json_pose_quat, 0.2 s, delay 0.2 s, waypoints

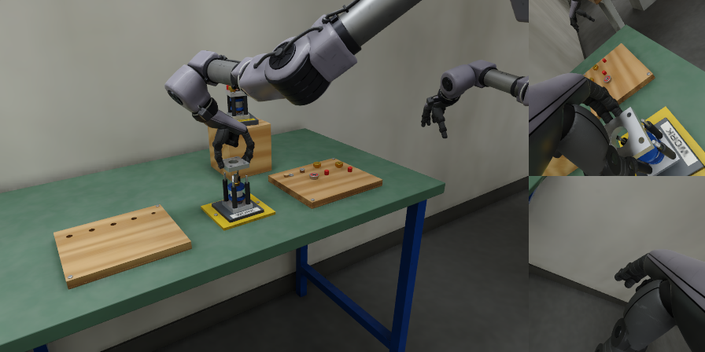R 612 -204 945, 4 -22 -98, 99 -12 7, 96, tips 15 -12 123, 26 105 124, 5 106 125, -16 106 122, -40 102 103. L 433 533 992, 0 1 -100, -24 97 1, 53, tips 15 -12 124, 24 -80 125, 5 -80 125, -12 -43 56, -28 -40 51. Base. Camera -519 720 1365, 88 -25 -40, -28 -96 -3
{"right": {"position": [0.612, -0.204, 0.945], "rotation": [0.097, 0.745, 0.657, -0.056], "gripper": 0.096, "thumb": [0.015, -0.012, 0.123], "index": [0.026, 0.105, 0.124], "middle": [0.005, 0.106, 0.125], "ring": [-0.016, 0.106, 0.122], "little": [-0.040, 0.102, 0.103]}, "left": {"position": [0.433, 0.533, 0.992], "rotation": [0.000, 0.122, -0.993, -0.004], "gripper": 0.053, "thumb": [0.015, -0.012, 0.124], "index": [0.024, -0.080, 0.125], "middle": [0.005, -0.080, 0.125], "ring": [-0.012, -0.043, 0.056], "little": [-0.028, -0.040, 0.051]}, "base": [0.000, 0.000, 0.000]}

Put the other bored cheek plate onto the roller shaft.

{"right": {"rotation": [0.095, 0.742, 0.661, -0.057]}, "left": {"position": [0.427, 0.532, 0.985], "rotation": [-0.002, 0.121, -0.993, -0.003], "gripper": 0.039, "thumb": [0.016, -0.031, 0.121], "index": [0.023, -0.071, 0.124], "middle": [0.005, -0.071, 0.123], "little": [-0.027, -0.040, 0.051]}}
